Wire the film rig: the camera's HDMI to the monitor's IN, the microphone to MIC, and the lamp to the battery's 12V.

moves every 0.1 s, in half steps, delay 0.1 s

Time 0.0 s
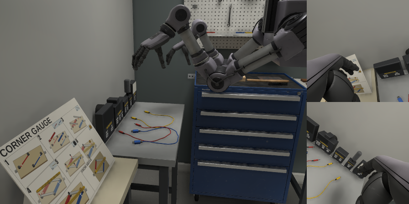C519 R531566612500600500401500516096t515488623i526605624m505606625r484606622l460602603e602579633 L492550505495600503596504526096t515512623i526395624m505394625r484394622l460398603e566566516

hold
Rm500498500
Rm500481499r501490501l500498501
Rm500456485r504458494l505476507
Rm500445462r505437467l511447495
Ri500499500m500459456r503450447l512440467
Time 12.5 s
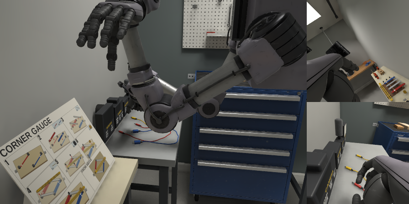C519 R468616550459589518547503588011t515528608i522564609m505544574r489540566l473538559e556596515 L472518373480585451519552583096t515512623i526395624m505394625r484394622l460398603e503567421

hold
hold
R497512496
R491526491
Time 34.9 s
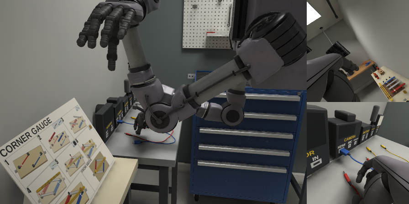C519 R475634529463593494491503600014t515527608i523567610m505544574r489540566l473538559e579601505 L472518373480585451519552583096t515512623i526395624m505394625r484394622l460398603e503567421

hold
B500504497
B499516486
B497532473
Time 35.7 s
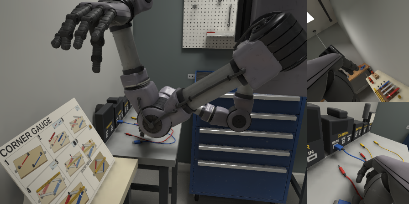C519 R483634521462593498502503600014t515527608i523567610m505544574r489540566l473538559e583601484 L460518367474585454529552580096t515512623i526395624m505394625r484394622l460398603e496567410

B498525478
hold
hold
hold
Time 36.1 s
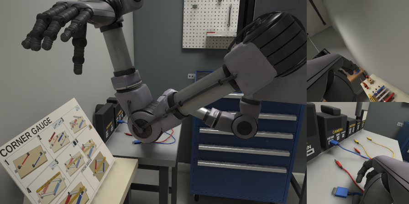C519 R485634517462593500508503600014t515527608i523567610m505544574r489540566l473538559e583601477 L455518364472585455534552578096t515512623i526395624m505394625r484394622l460398603e494567407

hold
hold
hold
hold
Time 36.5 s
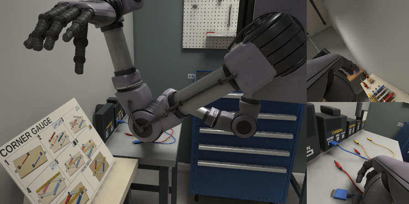C519 R485634518462593500507503600014t515527608i523567610m505544574r489540566l473538559e583601478 L455518365472585455533552579096t515512623i526395624m505394625r484394622l460398603e494567407

hold
R494512499
R490524501
R488532500
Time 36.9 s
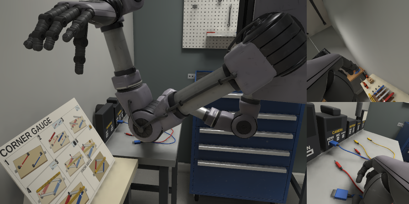C519 R484636518462593500507503600014t515527608i523567610m505544574r489540566l473538559e582601478 L455518365472585455533552579096t515512623i526395624m505394625r484394622l460398603e494567407

R490536501
R494528499
R498520500
R500510500
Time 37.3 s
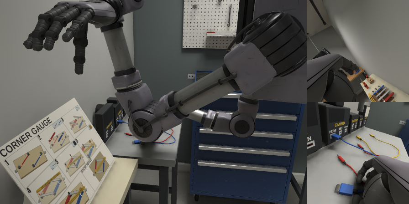C519 R483642518462593500507503600014t515527608i523567610m505544574r489540566l473538559e581601478 L455518365472585455533552578096t515512623i526395624m505394625r484394622l460398603e494567407

R500504500
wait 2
Rt500504501i500496500
Rt500505501i500495500
Rt500505500i500495500
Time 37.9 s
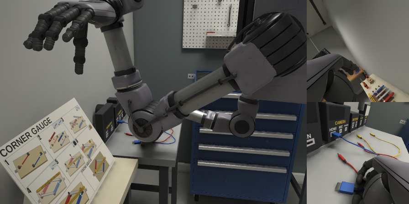C519 R483643518462593500507503600011t516528608i522565610m505544574r489540566l473538559e581601478 L455518365472585455533552579096t515512623i526395624m505394625r484394622l460398603e494567407

Ri500495500
Ri500495500
Ri500495500
Rt499502501i499495500
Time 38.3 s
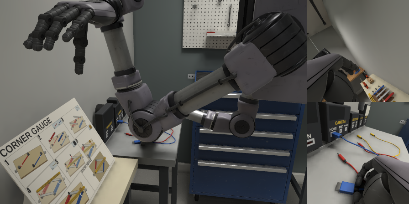C519 R483643518462593500507503600004t516532608i522559610m505544574r489540566l473538559e581601478 L455518365472585455533552578096t515512623i526395624m505394625r484394622l460398603e494567407

Rt499503501i499495500
Rt500504501i500495500
Rt500504500i500495500
Rt500504500i500499500
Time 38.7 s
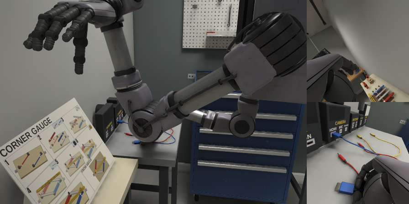C519 R483643518462593500507503600000t516535609i521552610m505544574r489540566l473538559e581601478 L455518365472585455533552579096t515512623i526395624m505394625r484394622l460398603e494567407

Rt500502499i500496498m500500499
Rt500506497i499493495m500500497r500500497l500500498
Rt501509496i499490494
Rt501507497i500493496m500500497r500500497l500500497
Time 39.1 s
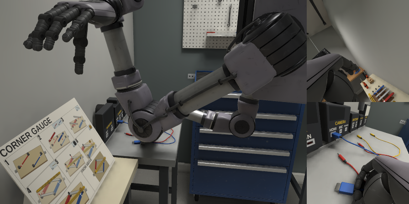C519 R483643518462593500507503600000t516536608i521551610m505544573r489540565l473538559e581601478 L455518365472585455533552579096t515512623i526395624m505394625r484394622l460398603e494567407

Rm500500497r500500497
Rt501508496i499492495m500500497l500500498
Rt501509496m500500497r500500497l500500498
hold
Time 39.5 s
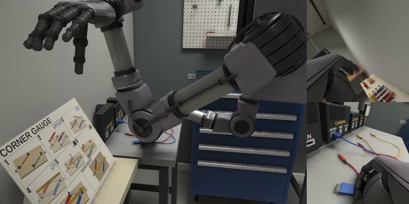C519 R482643518462593500507503600000t515536608i521550610m505544569r489540561l473538555e581601478 L455518365472585455533552579096t515512623i526395624m505394625r484394622l460398603e494567407

R498492502m500500497r500501497l500501498
R491474505
R479464509498508502500t502508497m500500497r500501498l500501498
R464468516496522500500t502505498i500495497m500500497r500501498l500501498
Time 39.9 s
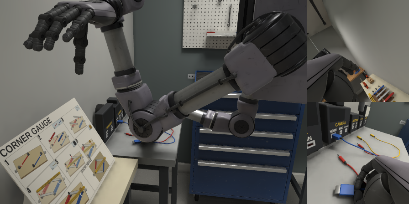C519 R481640519462593500508503600000t514536608i521550609m505544566r488541558l473538553e578600479 L455518365472585455533552578096t515512623i526395624m505394625r484394622l460398603e494567407

R451476520494532499500t502504499i500496498m500501498r500501499
R445480523494536499500t502505498m500501500r500501500
R445484523494536497500t502504498
R447484522496536498500t502506498i500495497
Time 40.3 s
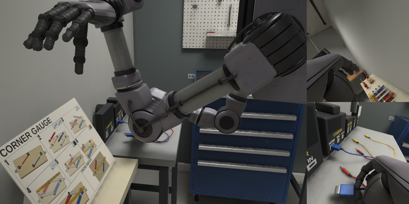C519 R472635523463593504528507596000t514536609i521550610m505544563r488542556l472539552e565597482 L455518365472585455533552578096t515512623i526395624m505394625r484394622l460398603e494567407

R455486519496530500500t502505498l500500501
R466490516496524500500t502506497i500494496l500501500
R481496510498514498500t502507497m500500499
R492498503t502505498i500495497
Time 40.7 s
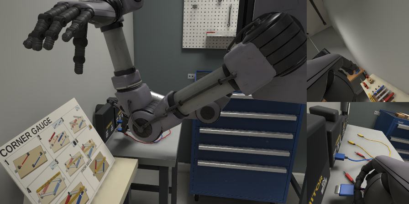C519 R462632528466593510551509586000t514536609i521550610m505545564r488542557l472540552e547588488 L455518365472585455533552578096t515512623i526395624m505394625r484394622l460398603e494567407

Rm500500501
Rr500500501l500499501
hold
R496498501
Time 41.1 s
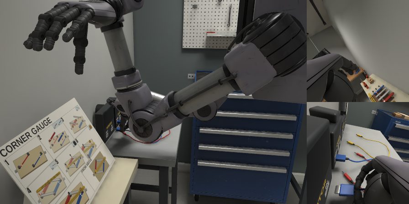C519 R462632528466594510551509585000t514536609i521550610m505545565r488542557l472540552e547588488 L455518365472585455533552578096t515512623i526395624m505394625r484394622l460398603e494567407

R491496505499496496500
R487496506499494494500
R485496504
R488498502
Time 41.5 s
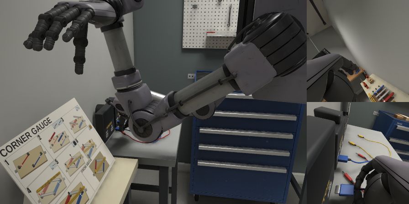C519 R460632529469595509549508587000t515536609i521550610m505545565r488542558l472539553e544586490 L455518365472585455533552579096t515512623i526395624m505394625r484394622l460398603e494567407

R490500501
R490498501
R488498500
R490498501
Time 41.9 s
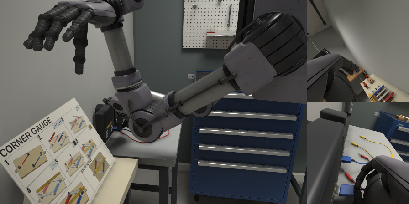C519 R458632529469595509549508587000t514536609i521550610m505545565r488542558l472539553e542585490 L455518365472585455533552578096t515512623i526395624m505394625r484394622l460398603e494567407

Rt502506497i500494496
Rt502507497i499493496m500500499r500500499l500501499
Rt502508496
Ri499492495m500500498r500500498
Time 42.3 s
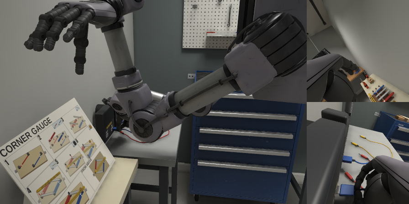C519 R457632529469595509549508587000t514536609i521550610m505545564r488542557l472540552e542584491 L455519365472585455533552578096t515512623i526395624m505394625r484394622l460398603e494567407

R490496499t503513493i499487491m500500499r500500499
R486494500t504518489i499483487
R480492499
R476492499t505518490
R474492499l500500499
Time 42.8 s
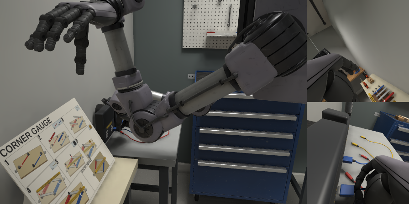C519 R457632529469595509550508586000t513537608i521550610m505545563r488542556l472540552e541583491 L455519365472585456534552578096t515512623i526395624m505394625r484394622l460398603e494567407

R472492498
R468490500
R470490500500498502500
R468490502
